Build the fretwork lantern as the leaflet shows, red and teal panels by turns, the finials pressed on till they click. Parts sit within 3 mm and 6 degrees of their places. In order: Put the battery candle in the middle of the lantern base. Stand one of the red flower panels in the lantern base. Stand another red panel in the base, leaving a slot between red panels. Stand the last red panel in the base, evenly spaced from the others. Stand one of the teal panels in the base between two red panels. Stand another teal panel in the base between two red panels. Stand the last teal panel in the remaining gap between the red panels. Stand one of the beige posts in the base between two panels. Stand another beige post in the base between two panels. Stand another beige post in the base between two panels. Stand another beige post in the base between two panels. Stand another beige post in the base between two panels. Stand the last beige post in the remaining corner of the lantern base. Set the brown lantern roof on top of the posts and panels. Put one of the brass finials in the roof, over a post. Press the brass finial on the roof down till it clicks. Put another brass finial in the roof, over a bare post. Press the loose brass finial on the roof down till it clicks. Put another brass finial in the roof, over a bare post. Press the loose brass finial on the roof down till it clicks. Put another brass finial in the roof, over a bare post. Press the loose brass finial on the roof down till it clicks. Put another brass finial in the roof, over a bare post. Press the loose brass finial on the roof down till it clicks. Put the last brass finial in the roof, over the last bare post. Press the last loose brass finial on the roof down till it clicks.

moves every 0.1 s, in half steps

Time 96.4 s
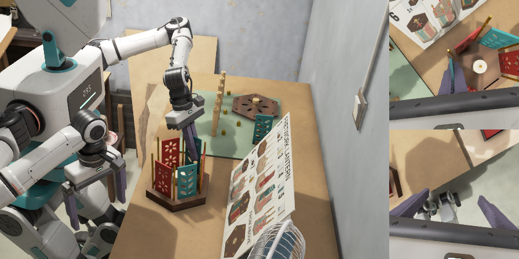C535 R450706445500600500429500430128e395662400 L512718521527594480439500421003e495647609

hold
L502500499
L504502499
L504506499498500501500
L502508499
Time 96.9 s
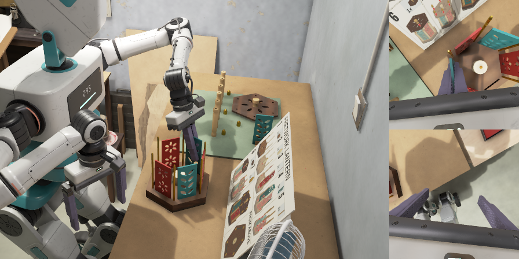C535 R450706445500600500429500430128e395662400 L513718521526594479439500421003e495647609

L501508502
L498510501
L500510500
L500510500
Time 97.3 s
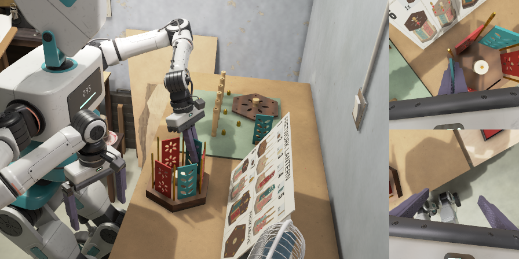C535 R450706445500600500429500430128e395662400 L513720521526594479439500421003e495649610

L500510500
L500512500
L500510500
L500508500
